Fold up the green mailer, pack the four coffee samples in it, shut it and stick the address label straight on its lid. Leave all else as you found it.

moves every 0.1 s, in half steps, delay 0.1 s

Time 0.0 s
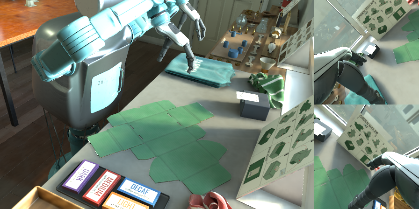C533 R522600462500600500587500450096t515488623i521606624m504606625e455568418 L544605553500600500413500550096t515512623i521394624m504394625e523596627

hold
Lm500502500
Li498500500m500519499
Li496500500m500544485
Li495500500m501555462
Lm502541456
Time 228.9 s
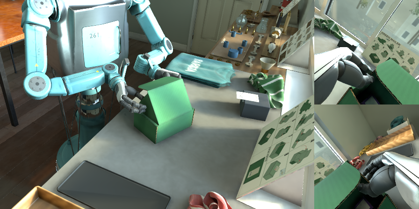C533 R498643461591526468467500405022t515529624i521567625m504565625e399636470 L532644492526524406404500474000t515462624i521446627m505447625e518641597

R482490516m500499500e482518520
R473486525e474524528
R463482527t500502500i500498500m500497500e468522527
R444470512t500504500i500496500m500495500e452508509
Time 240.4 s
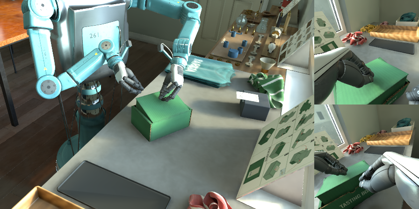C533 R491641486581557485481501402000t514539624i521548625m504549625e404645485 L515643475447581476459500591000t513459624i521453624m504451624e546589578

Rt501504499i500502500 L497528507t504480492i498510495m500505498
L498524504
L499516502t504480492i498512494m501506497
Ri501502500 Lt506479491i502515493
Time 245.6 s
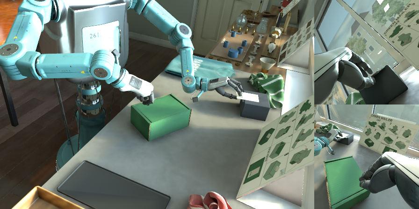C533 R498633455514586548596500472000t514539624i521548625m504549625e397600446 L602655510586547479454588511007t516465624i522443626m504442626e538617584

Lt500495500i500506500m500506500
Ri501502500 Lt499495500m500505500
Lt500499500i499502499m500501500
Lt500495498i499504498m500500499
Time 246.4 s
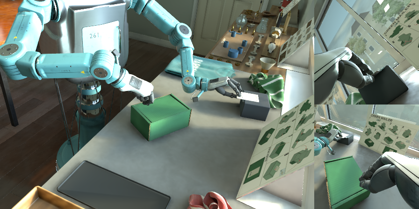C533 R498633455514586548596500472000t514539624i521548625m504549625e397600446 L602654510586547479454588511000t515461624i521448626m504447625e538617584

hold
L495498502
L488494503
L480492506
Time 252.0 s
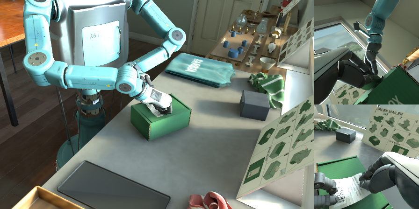C533 R516649463515587548596499472000t514539624i522548625m504548623e413608452 L503646478542550424481586547000t515460624i521450626m505449625e531619572

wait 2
Lt502497499i500502499m499500500
Lt501500500i500501500m500501500
Lt500501500i500499500m500499500
Lt500502500i500498500m500498500
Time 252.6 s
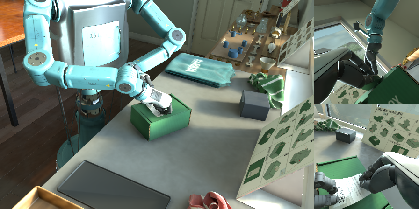C533 R516649463515587548596499472000t514539624i522548625m504548623e413608452 L503646478542550424481586547000t515461624i521450626m504449625e531619571

Lt500502500i500497500m500497500
Lt500503500i500497500m500496500
Lt500509500i500489500m500492500
Lt500510500m500492500
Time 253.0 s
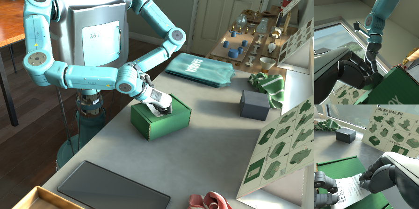C533 R516649463515587548596499472000t514539624i522548625m504548623e413608452 L503646478542550424481586547001t515463624i521447625m504446625e531619571

Rt501504499 Lt500510500m500494501
Lt499507500
hold
hold
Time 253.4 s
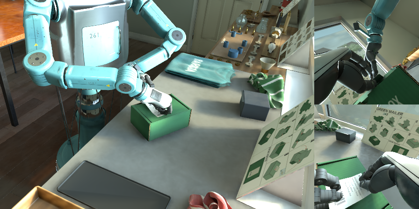C533 R516649463515587548596499472000t514539624i522548625m504548623e413608452 L504646478542550424481587546021t516474624i521438625m504438625e531619571

Lt499501500
Lt499499501
hold
Lt499498500
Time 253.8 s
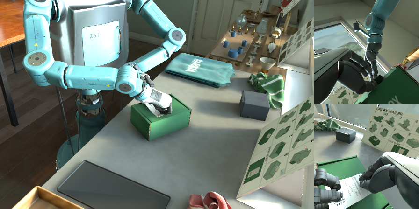C533 R516649463515587548596499472000t514539624i522548625m504548623e413608452 L503646478542550424481587546023t516476624i521437625m504438625e531619571

L499500502t499497500
L494498508
L491496516t498498500
Rm500502502 L487496518
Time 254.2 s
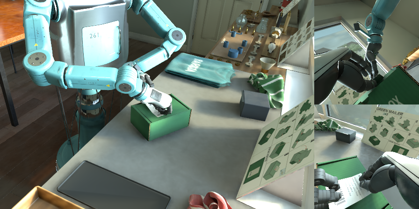C533 R516649463514587548596499472000t514539624i522548625m504547622e413608452 L503646479542550424481587546020t515472625i521437625m504438625e531620572

L488496521t500498500e503500503
L493494525t501497500e506496507
R497506501 L506486529
R496504505 L527472537
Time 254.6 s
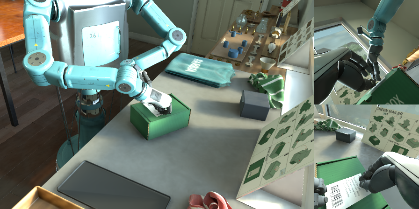C533 R515649463514587548596500472000t514539624i522548625m504547623e413608452 L501645483542550424481586547018t514471625i521437625m504438625e532619573

R493504510 L548462539t501504500i500496500m500495500
R489504519 L559464540t500510500i500490500m500490500e544460553
R482504525 L561472539t500511500i500489500m500489500e541458556
R481504527 L561476539e536460560
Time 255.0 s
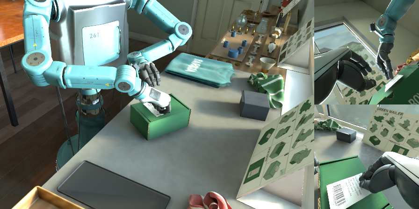C533 R514649464514587548596499472000t514539624i522548625m504548624e412608452 L509638491542550424481586547024t515473625i521433625m504433625e540614583

R481506527 L561476539e530460564
R480506528 L563476540e527460567
R479504528 L553480533
R480506528i500503500 L529490518
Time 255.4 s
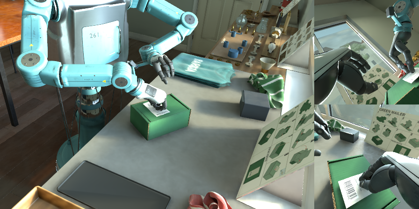C533 R511649470515587547596499472000t514539624i522548625m504548624e408608451 L523632500542550424481587546039t515480625i521426625m504426626e547605597

R481506527
R481504527
R483504523t500503499
R490504513i501502500
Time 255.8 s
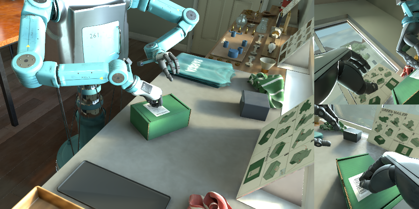C533 R506649476514587548596500472000t514539624i521548625m504549624e403610451 L526631502542550424481587546039t515481625i521426625m504426626e548603601

hold
R499502502
hold
hold
R507502508
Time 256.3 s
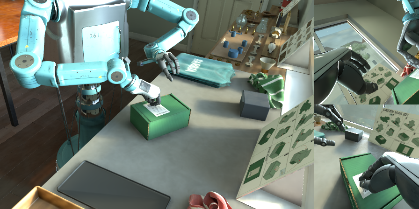C533 R506649477514587548596500472000t514539624i522548625m504549624e403610451 L526631502542550424481587546039t515481625i521426625m504426626e548603601

R515502516500502500500
R518502519
R518502519500502500500
R510502511t501504499
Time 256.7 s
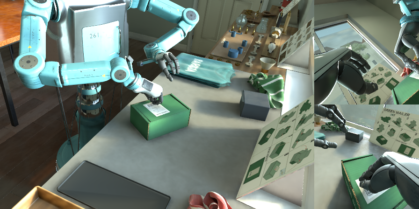C533 R508649480515587547596500471000t514539624i522548625m504548624e406610451 L526631502542550424481587546039t515481625i521426625m504426626e548603601

R505502502
R510502487
R520500472e515488500
R524500462
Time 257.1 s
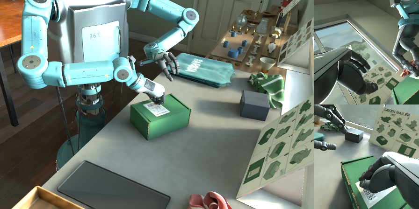C533 R511649478515587547596500471000t514539624i522548625m504547624e409610452 L526631502542550424481587546039t515481625i521426625m504426626e548603601

R525500461i500502500
R524502462
R524502462
R524502462
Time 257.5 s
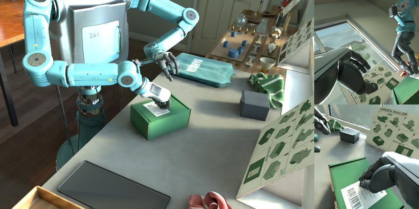C533 R516649470515587548596500471000t514539624i522548625m504547623e413608453 L526631502542550424481587546039t515481625i521426625m504426626e548602601

R521502463
R503502470i500501500m500499501
R482502476i500502500m500502501
R472504479m500502501
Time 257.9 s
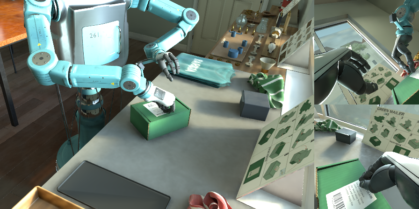C533 R517649464515587548596500471000t514539624i521548625m504547624e415608453 L526631502542550424481587546039t515481625i521426625m504426626e548602601

R469504481
R471504482i501503500
R472504485
R472504505 L500500500
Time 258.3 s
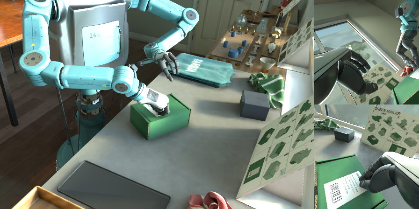C533 R512648460515587547596499471000t514539624i522548625m504548624e409608451 L526631502542550424481587546039t515481625i521426625m504426626e548602601

R471506524t500503499
R473506536e470500493
R474506539e475498493
R475504539502500501500
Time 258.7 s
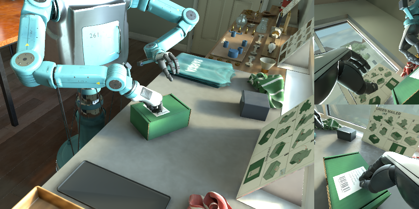C533 R506649466515587547596499470000t514539624i522548625m504548624e403608450 L526631502542550424481587546039t515481625i521426625m504426626e548603601

R475504539
R474504539
R476504538
R485504524
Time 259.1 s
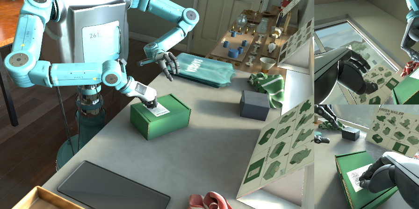C533 R502649473515587547595499470000t514539624i522548625m504549624e399608450 L526631502542550424481587546039t515481625i521426625m504426626e548603601

R493498510
R498474505
R494448499i500503500
R468438479t500496500i501512503m500508501
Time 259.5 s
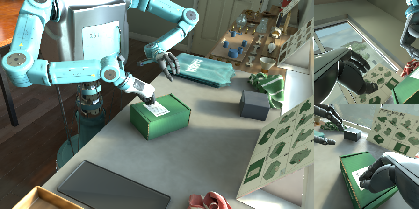C533 R500646475515587548596500470000t514539624i522548625m504549625e398608449 L526631502542550424481587546039t515481625i521426625m504426626e548603601

R438442458t500483501i501523503m500516502
R422444449t500474500i501532501m500524501
R421446451t501478500i500524499m500518500
R423446452i499514498m500515499
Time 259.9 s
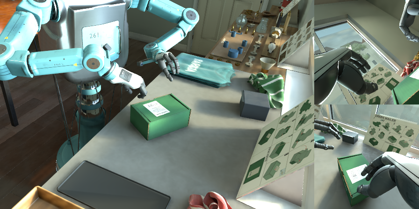C533 R485632466515587547595499470042t514517624i523576627m504571626e382599446 L526631502542550424481587546039t515481625i521426625m504426626e548603601

R427450453t501496500i499504499
R454468470e457472502
R485488489
Rt500501500
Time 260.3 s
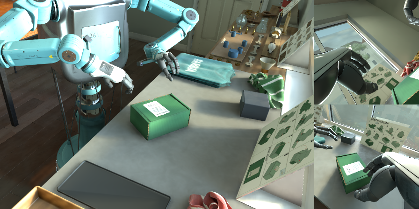C533 R475624459515587548596499470052t515513624i522580626m504579625e373594447 L526631502542550424481587546039t515481625i521426625m504426626e548603601

hold
Ri499499499 L504494502t500502500i500499500m500498500
L526470516t500507500i500493500m500493500
L551446532t500507500i500493500m500493500
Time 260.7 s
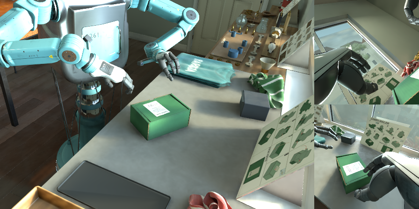C533 R475625459515587548596500471050t515514624i521579625m504579625e373594447 L528629503542550424481587547044t515483625i521424626m504424626e548601604

R499500502 L562432542e509438581
L559434540e504438579
L535458525e499462550
L514486508e498490519
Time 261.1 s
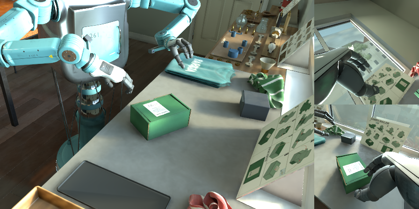C533 R475625459515587548596500470050t515514624i521579625m504579625e373594447 L539616511542550424481587547053t515487625i521419625m504419626e549589619

Le499502502
hold
hold
hold
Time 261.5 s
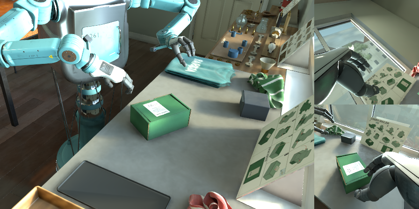C533 R475625459515587548596500470050t515514624i521579625m504579625e373594447 L540616511542550424481587546054t515488625i521419625m504419626e549589619

hold
hold
hold
hold
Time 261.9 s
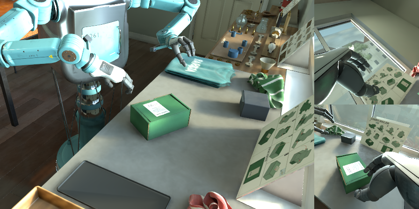C533 R475625459515587548596500470050t515514624i521579625m504579625e373594447 L540616511542550424481587546054t515488625i521419625m504419626e549589619

hold
hold
hold
hold
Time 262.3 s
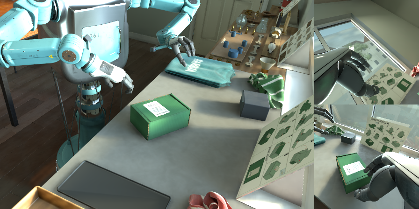C533 R475625459515587548596500470050t515514624i521579625m504579625e373594447 L540616511542550424481587546054t515488625i521419625m504419626e549589619

done
